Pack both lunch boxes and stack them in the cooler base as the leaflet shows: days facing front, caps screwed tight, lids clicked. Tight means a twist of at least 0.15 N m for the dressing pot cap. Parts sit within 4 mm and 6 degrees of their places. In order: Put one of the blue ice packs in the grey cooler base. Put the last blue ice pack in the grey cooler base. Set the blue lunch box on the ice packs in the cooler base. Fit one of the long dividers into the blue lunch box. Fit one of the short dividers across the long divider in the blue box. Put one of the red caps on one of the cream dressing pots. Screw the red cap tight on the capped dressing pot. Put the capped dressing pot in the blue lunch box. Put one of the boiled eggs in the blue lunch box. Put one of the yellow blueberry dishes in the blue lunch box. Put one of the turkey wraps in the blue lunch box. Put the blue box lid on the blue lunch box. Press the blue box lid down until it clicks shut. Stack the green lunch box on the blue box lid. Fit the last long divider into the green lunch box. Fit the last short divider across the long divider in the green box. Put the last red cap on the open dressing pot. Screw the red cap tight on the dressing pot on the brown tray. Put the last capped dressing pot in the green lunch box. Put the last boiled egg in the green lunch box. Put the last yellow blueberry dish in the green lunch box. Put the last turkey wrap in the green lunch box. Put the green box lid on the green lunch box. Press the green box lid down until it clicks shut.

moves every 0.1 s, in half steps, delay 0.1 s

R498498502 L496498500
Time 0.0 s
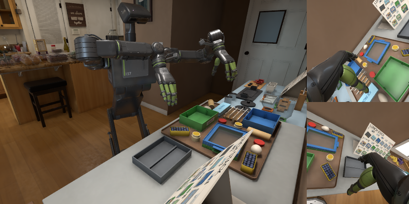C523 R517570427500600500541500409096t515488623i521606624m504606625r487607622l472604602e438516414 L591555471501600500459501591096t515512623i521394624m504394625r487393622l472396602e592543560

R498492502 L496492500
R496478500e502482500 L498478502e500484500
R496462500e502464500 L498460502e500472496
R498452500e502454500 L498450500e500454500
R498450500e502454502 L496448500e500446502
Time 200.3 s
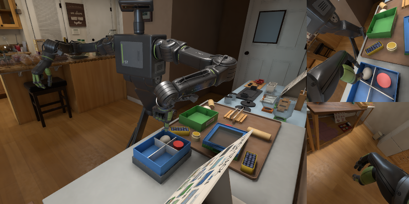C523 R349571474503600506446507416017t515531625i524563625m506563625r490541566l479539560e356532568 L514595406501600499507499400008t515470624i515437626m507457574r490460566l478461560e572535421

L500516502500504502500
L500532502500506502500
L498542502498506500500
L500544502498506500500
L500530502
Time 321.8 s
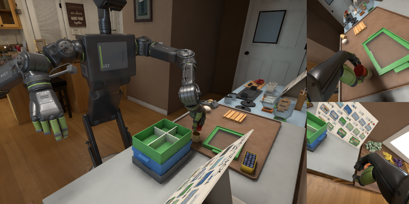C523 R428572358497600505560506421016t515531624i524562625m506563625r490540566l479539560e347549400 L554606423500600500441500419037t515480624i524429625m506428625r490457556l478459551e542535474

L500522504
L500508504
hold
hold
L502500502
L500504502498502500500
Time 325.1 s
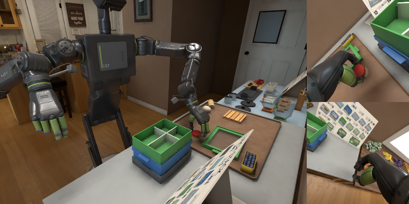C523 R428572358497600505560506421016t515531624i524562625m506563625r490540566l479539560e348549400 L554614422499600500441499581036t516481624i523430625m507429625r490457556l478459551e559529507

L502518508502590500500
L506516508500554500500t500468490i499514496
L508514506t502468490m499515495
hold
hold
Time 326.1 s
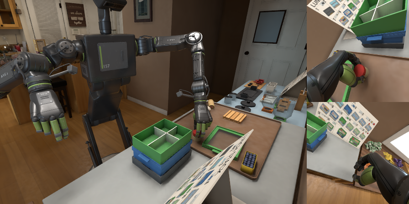C523 R428572358497600505560506421016t515531624i524562625m506563625r490540566l479539560e348549400 L555613423499600501496499600039t516482624i524429625m506428625r490457556l478459551e557515503

L498464502t500509500i500489500m500490500r500501502l501502502e505496522
L498474502t499506500i500490500r500502506l500502505e504498514
Lt499503500r500501504l500501504
L498498502t499499500r500503504l500499504
Lr500502504l501500504
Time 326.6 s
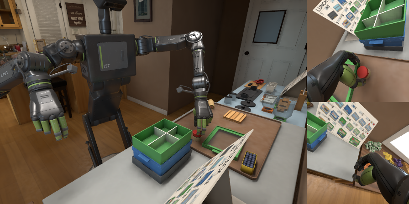C523 R428572358497600505560506421016t515531624i524562625m506563625r490540566l479539560e347549400 L555608423499600501496499600058t516490624i524418625m506417625r490459560l478460555e558514507

Ll501501504
hold
Lr500499502
L498498502
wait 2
L498500504500484500500t500488500i500512500m500512500e502508504
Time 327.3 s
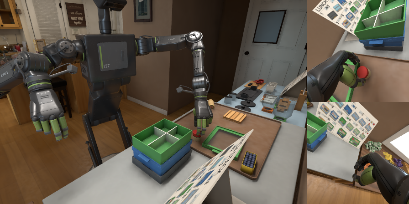C523 R428572358497600505560506421016t515531624i524562625m506563625r490540566l479539560e347549400 L555608423499600501496499600057t515489624i524418625m506417625r490460566l479461559e558514507

L498500504500468500500
L500498504500462500500t500493500i500507500m500508500
L500498502500462500500t500493499i499503500m500503499r500500499
L500500502500454500500t500497500i500502500m500502500r500500501
L500500502498434500500t500499500i500501500r500500501
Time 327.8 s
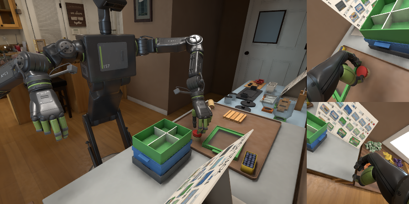C523 R428572358497600505560506421016t515531624i524562625m506563625r490540566l479539560e348549400 L554608423499600501470499595035t515478624i524428625m506428625r490460566l479461559e560519510

L500498502498416500500t501489498i500507499m500507499r500500498l500500498e493524466
L500498500500410500500t500498500i500501500m500501500r499500500l500499500
L500498500500408498500t500502500l500500501
L498500502500406498500r500500501l500500501e476518431
L498500504500406500500
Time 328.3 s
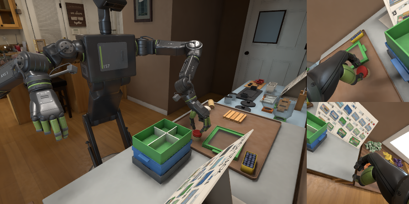C523 R428572358497600505560506421016t515531624i524562625m506563625r490540566l479539560e348549400 L555608423499600499413499549026t515473624i524432625m506432625r490460566l479461559e557526501

L500500504502408500500
L498500504502408500500e464522435
L498500502502408500500
L500500502500408500500
L500502504500408500500
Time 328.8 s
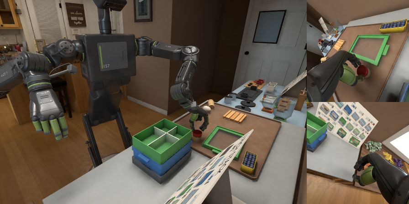C523 R428572358497600505560506421016t515531624i524562625m506563625r490540566l479539560e348549400 L555608423500600499407499463030t515476624i524431625m506431625r490460566l479461559e549532483

L500500504500420500500e463520457
L498498504500456500500
L500496504500486500500
hold
hold
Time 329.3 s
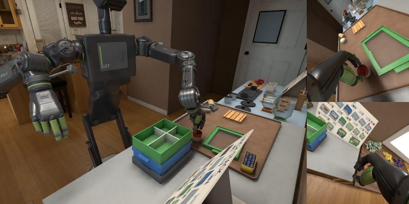C523 R428572358497600505560506421016t515531624i524562625m506563625r490540566l479539560e347549400 L555609424500600499441499420030t515476624i524431625m506431625r490460566l479461559e542537475

hold
hold
L502500500
hold
hold
hold
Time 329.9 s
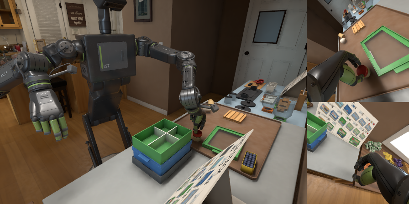C523 R428572358497600505560506421016t515531624i524562625m506563625r490540566l479539560e347549400 L555609423500600499440499420030t515476624i524431625m506431625r490460566l479461559e542537475

L500502504
L502510506
L502516506500514500500
L500514504500530500500
L500516502500544502500
L500522502500556502500t500499500
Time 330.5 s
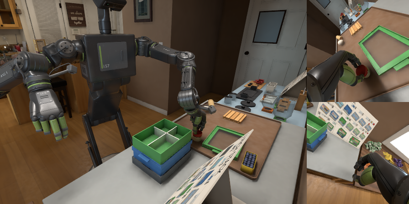C523 R428572358497600505560506421016t515531624i524562625m506563625r490540566l479539560e348549400 L555611424501600499432500426030t516476624i524431625m506432624r490460566l479461559e543538477

L500526502498570502500t500494500i500502500m500499502r500500499l500500499
L500530502500584502500t500490498i500504499m500501501r500500497l501500497
L500532502500590502500t501488498i500505499m501502501
L500534502500594504500r500500497l501499497
L500536504502594504500t502491499i500503500r500500497l501500498
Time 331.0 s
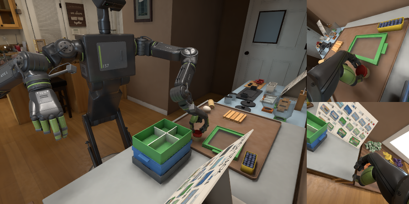C523 R427572358497600505560505421016t515531624i524562625m506563625r490540566l479539560e348549400 L556611424501600498401501485027t514475624i523432625m506434622r490460564l479461557e551534487

L500538506502594502500t503493499m500499502r500500497l500500498
L498538506502594502500t503494499i500501500m500498502r500500497l500500498
L500538508504594502500t503495499m500497502r500500497l500500498
L500540508504594502500t502496500i500499500m500496502r500499498l500499498
L500540510504594502500t502496500l500499499
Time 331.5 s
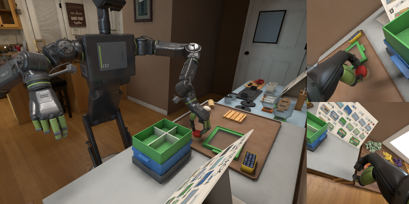C523 R427572359497600504560505421016t515531624i524562625m506563625r490540566l479539560e348549400 L556611423499600499426500567025t513475623i523434624m506436622r490460559l479460554e558529505

L500542512504592502500t502493500i500500501m500497503r499498500
L500544512502590500500t503492499i500501500m500498502r499499499l500499499
L504540510502558500500t503491499i500502501r500499499
L506540510502520500500r500499498
Lt502492499i500501500
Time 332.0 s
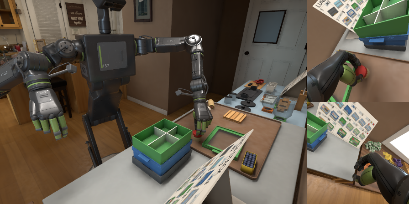C523 R427572359497600504560505421016t515531624i524562625m506563625r490540566l479539560e348549400 L555611423500600500493500600025t513475623i523433624m506436622r490459558l478459552e559518506

Lt502493499r500499499
Lt502495500i500499501m500496502
L506534510t502496500i500499501r500500501l500500501e493494474
L506514508t502498500i500498501m501495502r500501502e496488490
L504492508t501501501i500497501m501494502r500502507l501502505e505504520
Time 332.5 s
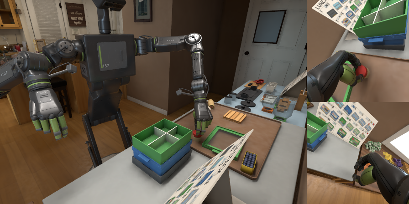C523 R427572359497600504560505421016t515531624i524562625m506563625r490540566l479539560e348549400 L555611423500600499494501600025t514475623i523433624m506436623r490458557l478459552e558515504

L504482508t501504501i500496501m500493502r500501504l500501504e507506526
L502476506r500501503l501502506e504498516
Lr500500502e502500506
L496492504
Lr500500502l500500501
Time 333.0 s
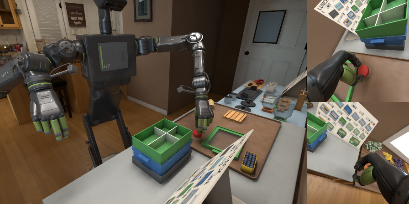C523 R428572358497600505560506421016t515531624i524562625m506563625r490540566l479539560e348549400 L556608424499600501494499600034t515478624i523429626m506429625r490460563l479461559e559515509

Lr500500502
hold
Lt500499500i500502500m500501500
L498498502500490500500t500496500
L496500502500472502500t501491498i500505499m500504499r500500499l500499498e506528514
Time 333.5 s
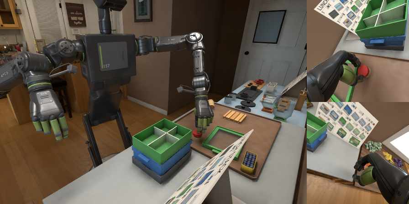C523 R428572358497600505560506421016t515531624i524562625m506563625r490540566l479539560e348549400 L556608424499600501494499600034t515478624i523429626m506429625r490460565l479461560e559515509

L498500502500460500500t500497500i500502500m500501500r500500501l501500500
L502500502500456500500t500502500i500499500e506544516
L500498500500450500500l500500501
L500500502500430498500
L498498500498416498500
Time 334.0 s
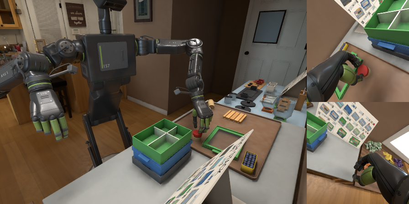C523 R428572358497600505560506421016t515531624i524562625m506563625r490540566l479539560e347549400 L556608424498600501459498591029t515475624i523431625m506430625r490460566l479461560e560524512

L498500500498410500500e486522444
L498500500500408500500
L498500500502408498500
L496502502502408500500e470520425
L496502502500408500500
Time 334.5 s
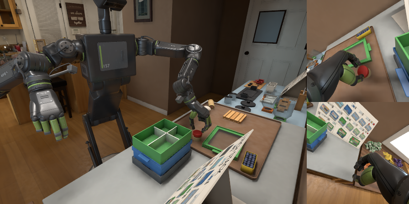C523 R428572358497600505560506421016t515531624i524562625m506563625r490540566l479539560e348549400 L556608423499600499405499530031t515476624i523430625m506430625r490460566l479461560e556531499

L498500502500408500500e462514427
L498502502502408500500
L498500500502408500500
L498502502502408500500e456526447
L498500504500424500500
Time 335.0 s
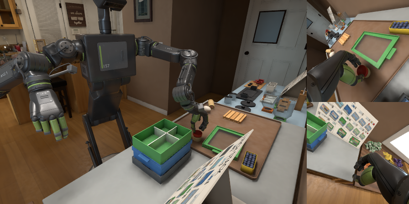C523 R428572358497600505560506421016t515531624i524562625m506563625r490540566l479539560e347549400 L555609423500600499416499446031t515476624i523430625m506430625r490460566l479461560e547537481

L498498502500460500500
hold
L502498504
hold
L502502502
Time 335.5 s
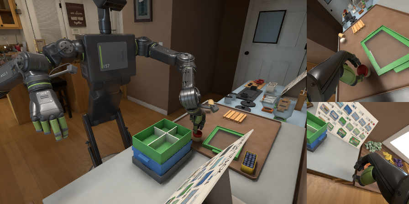C523 R428572358497600505560506421016t515531624i524562625m506563625r490540566l479539560e347549400 L555609423500600499440499420031t515476624i523430625m506430625r490460566l479461560e542539476

L502510504
L502516506500506500500
L502514506500522500500
L500516504500540500500
L502520502498552502500m501498502
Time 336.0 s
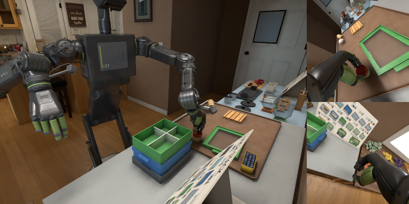C523 R428572358497600505560506421016t515531624i524562625m506563625r490540566l479539560e347549400 L556611424500600499435500424030t516476624i523430625m506432624r490460566l479461560e543540477

L502526502500564502500i501500500
L500530502500578502500t500498500i500501500m501497502
L500532502500588502500t501493499i500503500m500499502r500500498l500500499
L500534502500592504500t501488498i499505499m500501501r500500497l501500497
L500536504502594504500t502485497i499506499m500503501
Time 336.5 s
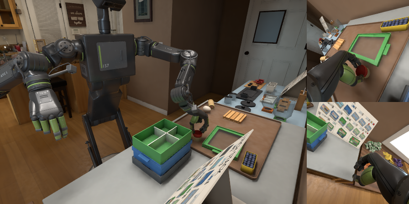C523 R427572358497600505560505421016t515531624i524562625m506563625r490540566l479539560e348549400 L556611424501600499402500478030t514477624i523432625m506432622r490460566l478461559e550537487

L498536506502594502500r500500497l501499497
L498538506502594502500t503486498m501501502r500500497
L500538508502594502500t503489498i500504499l500500498
L500538510502594502500t503491499i500502499m500498502r500500497l500500498
L500540510504594502500t503493499m500497502l500500498
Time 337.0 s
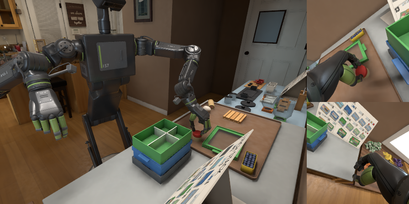C523 R427572359497600505560505421016t515531624i524562625m506563625r490540566l479539560e348549400 L556611423499600499421500561026t513475623i523433625m506435622r490460561l479460555e558532505

L500542510504594502500t502494500i500501500m500496503r500500497l500499498
L500542510502592502500r499499498l500499498
L504540510500576500500t502491499i500503500m500498502
L504540510500542500500r500499499l500499499
Lt502492499m500497502r500499499l500499499
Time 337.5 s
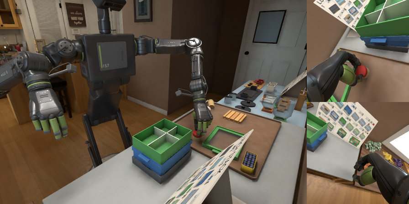C523 R427572359497600504560505421016t515531624i524562625m506563625r490540566l479539560e348549400 L555611423499600500492500600026t514475623i523432625m506435622r490459558l478459552e559522509

L506540508t502493499
Li500502499r500499499
hold
L504538510e496504486
L504522510t501494500i500501500m500496502r500500501l501501501e500506498
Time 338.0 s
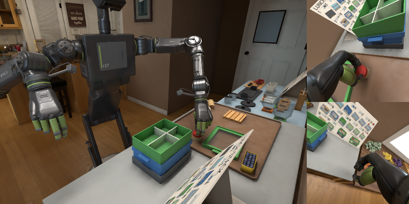C523 R427572359497600504560505421016t515531624i524562625m506563625r490540566l479539560e348549400 L555612423500600500497500600027t514475623i523432624m506435622r490458556l478458551e559521508

L504498508t501498501i500499501m500495503r500502503l501502503e505516520
L504484508t501503501i500497501m500494503r500500505l501502504e507514530
L502476506t501505501r500501504l500502506e503502518
L498478504l500501505e502498510
Lt500502500r500500502
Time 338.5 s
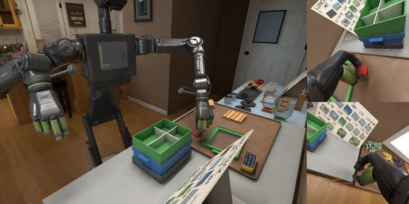C523 R429572358497600505560506421016t515531624i524562625m506563625r490540566l479539560e348549400 L556609423499600501497499600032t515476624i523429625m506429625r490459561l479460556e560521511

Lr500500502l500500502
L498500502
Lt500498500i500502500m500502500r500501503
Re502502500 L498500502500488500500t500496500e500508502
L498500502502468500500t500499500m500501500e502520506
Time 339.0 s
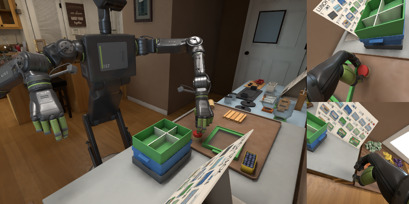C523 R428572358497600505560506421016t515531624i524562625m506563625r490540566l479539560e348549400 L556608424499600501497499600034t515478624i523429626m506429625r490460564l478461560e560521512

Re504500498 L498500502500456500500t500496499i500503499m500502499
L498500502498452500500t500501500i501500500m501500500
L500498498498452500500
L500504500500452500500m500499501
L498500500500452500500
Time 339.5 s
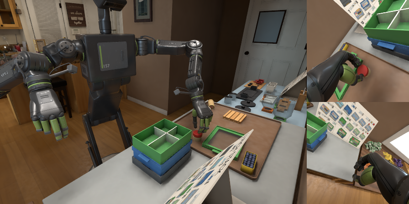C523 R428572358497600505560506421016t515531624i524562625m506563625r490540566l479539560e348549400 L556608424499600501460499592029t515475624i524431625m507431625r490460566l478461560e560527513

L498500500500452498500
L498500500500466498500
L500498502500484500500
hold
hold
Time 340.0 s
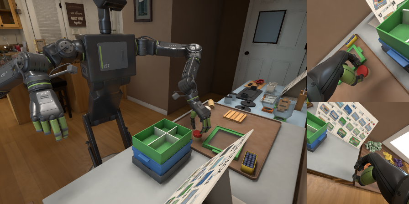C523 R428572358497600505560506421016t515531624i524562625m506563625r490540566l479539560e348549400 L555609423499600500431499573031t515476624i524431625m506430626r490460566l478461560e559530509

hold
hold
L500502502
L500510502
L500518502500504500500
L500518502500520500500
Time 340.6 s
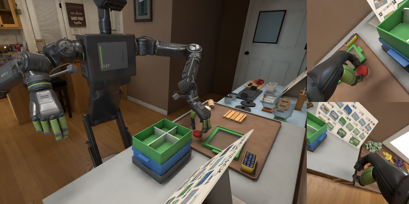C523 R428572358497600505560506421016t515531624i524562625m506563625r490540566l479539560e348549400 L556610423499600500431499573031t515476624i524431625m506430626r490460566l478461560e559531509

L498518504500536500500
L498522506502550502500
L498528506502558502500t500499500m501497502
L498532508502560502500
L498536510504560502500m501495503
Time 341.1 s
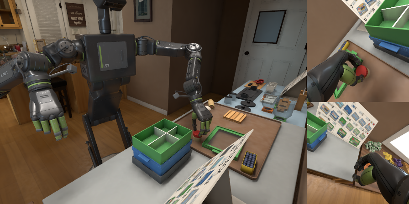C523 R428572358497600505560506421016t515531624i524562625m506563625r490540566l479539560e348549400 L556611422500600500461500592031t515478624i524431625m506433623r490460566l478461560e560530512

L498538510504556506500i499501500
L498538508502544512500t501494499i499503499m500499502r500500499l500500499
L498540510502550508500t502489499i499505499m500501502r500500497l501500497
L500542512502570496500t502486498i500505499m500501501
L500544514500576494500t502483497i500504499m500501501r500500497l501499497
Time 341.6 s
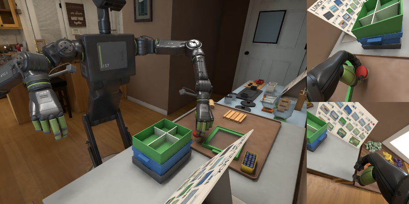C523 R427572358497600505560505421016t515531624i524562625m506563625r490540566l479539560e348549400 L555611422496600501509500600030t515479624i523434625m506435622r490460565l479461559e560527510

L502544512500568500500t500485497r500500497l501500497
L502542512502564502500l500500498
L502542510502564502500t499488498m500500501r500500497l500500498
L500544510502562502500t499489498l500500498
L502542510502560502500r499499497l500499498
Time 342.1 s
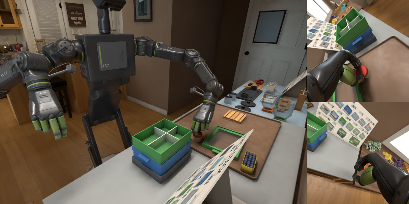C523 R427572358497600504560505420016t515531624i524562625m506563625r490540566l479539560e348549400 L555612422501600501567499575027t517476623i524433625m506435622r491460560l479461554e557539505

L502542510502556502500
L502542508502546502500
L502542508502526502500r500499499l500499499
L502542508504510500500
Lt498488498m500501501r500499499l500499499
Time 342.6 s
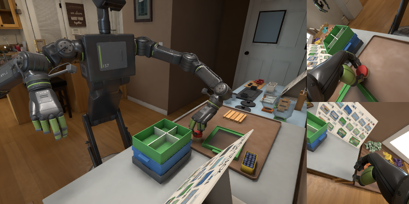C523 R427572358497600504560505421016t515531624i524562625m506563625r490540566l479539560e348549400 L555612423501600500591500541027t518476623i524432625m506435622r490459557l478459552e552543493

hold
L502536508r500499499
L502512508t498492499i499503500m500499502r500500502l501501501
L502490508t498498501i500499501m500496503r500501506l501502505
L502478506t498503501i500496501m500494503r500501505l501502507
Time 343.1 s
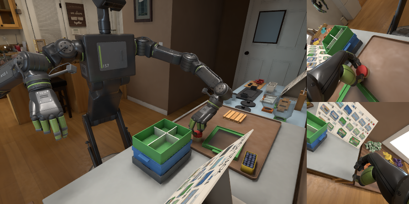C523 R428572358497600505560505421016t515531624i524562625m506563625r490540566l479539560e348550400 L555611423501600501592498540026t517475623i524432625m506435623r490458557l478459552e552542493

L500474504t499505501m500494502r500501507
L498480506498500500500i500497500l500501504
Lm500499500r500500502l500500502e502492500
Lr500500501
hold
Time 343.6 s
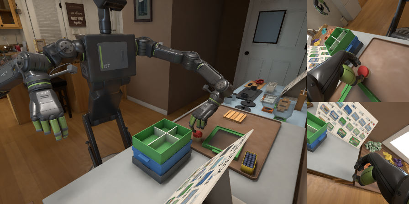C523 R428572358497600505560506421016t515531624i524562625m506563625r490540566l479539560e347549400 L556607424501600501592499539034t515478624i524428626m506428626r490460565l479461560e554540496

L500500500500490500500t500498500i500501500m500501500
L500500502500454500500t500493499i500503499m500503499r500500499l500500499
L500500504500420500500t500499500i500501500m500501500r500500501l501500500e528488579
L500500504498410500500i500501500m500501500r500500501l501500500
L500500504498414500500t500502500
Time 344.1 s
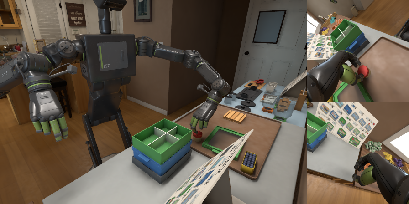C523 R428572358497600505560506421016t515531624i524562625m506563625r490540566l479539560e347549400 L556608423500600502575498566028t515474624i524430625m506430625r490460565l479461559e557538505

L500500502498426500500e513460534
L500498500498442500500
L500498500500450500500
L498500502500452500500
L498498502500454500500e500472494
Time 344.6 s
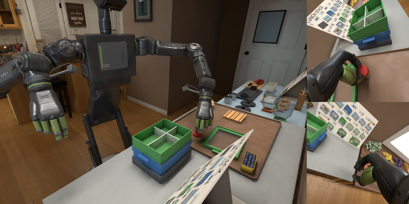C523 R428572358497600505560506421016t515531624i524562625m506563625r490540566l479539560e348549400 L556609423499600501519499598030t515476624i524430625m506430625r490460566l479461560e560529514

L498498502500454500500e500500502
L498500502500452500500e500530510
L500502502500450500500e500540514
L500500500500446500500e496550506
L500500502500426498500e492558496
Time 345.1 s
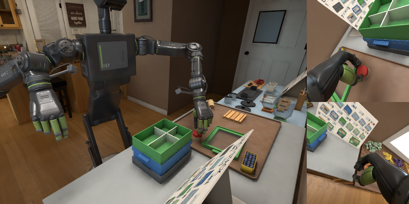C523 R428572358497600505560506421016t515531624i524562625m506563625r490540566l479539560e347549400 L555609423498600501475498597030t515476624i524430625m506430625r490460566l479461560e560530516

L502498502498416498500
L500498500498446498500
hold
L498500502500498500500
L500500502
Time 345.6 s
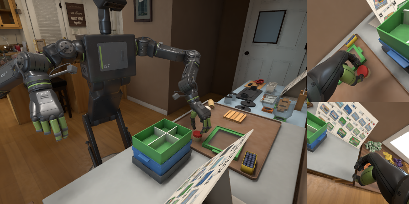C523 R428572358497600505560506421016t515531624i524562625m506563625r490540566l479539560e348549400 L556609423499600500431499573030t515476624i524430625m506430625r490460566l479461560e559540513

L500502502
L500510502
L498518504500504500500
L498518504500520500500
L498518506502536502500
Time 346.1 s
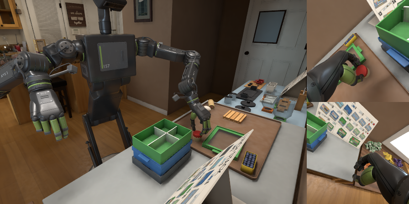C523 R428572358497600505560506421016t515531624i524562625m506563625r490540566l479539560e348549400 L556611423499600500432500573030t515476624i524430625m506431625r490460566l479461560e558541513

L498522506502548502500
L498528506502558502500m501497502
L498532508502562502500
L500536510502560502500t498495500i500503500m501498502r500500499l500500499
L502540510504560500500t498491499i500505499m500500501r500500497l500500497
